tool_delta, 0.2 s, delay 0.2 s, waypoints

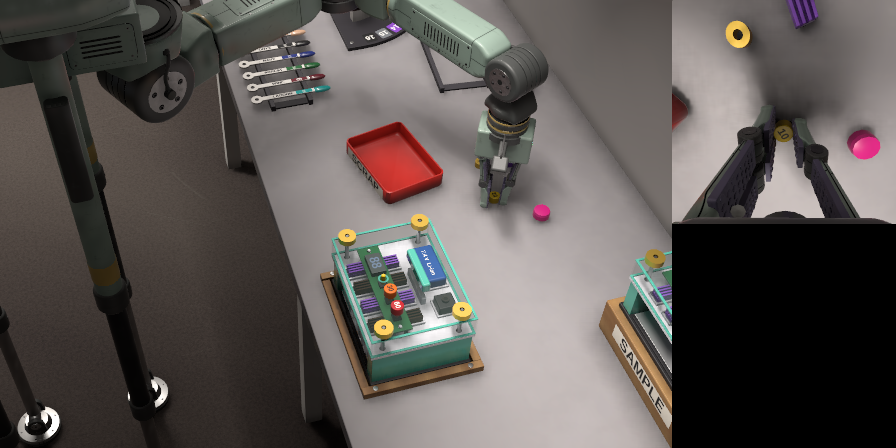R 264 1114 1118, 0 100 0, 97 0 -24, 16. Base. Camera 1135, 0 73 68, 100 0 0

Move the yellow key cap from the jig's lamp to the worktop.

R500500503500500500514 B500499500
